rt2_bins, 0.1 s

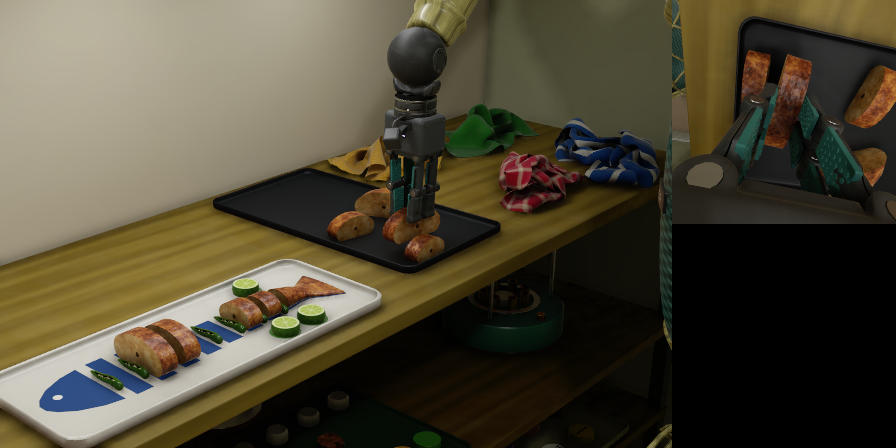R 540 -248 75, 0 0 -100, 81 -59 0, 23. Base. Camera 353 1331 656, 18 -92 -36, -98 -19 0

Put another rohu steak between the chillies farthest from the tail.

0 132 135 135 128 128 125 209 128 128 128
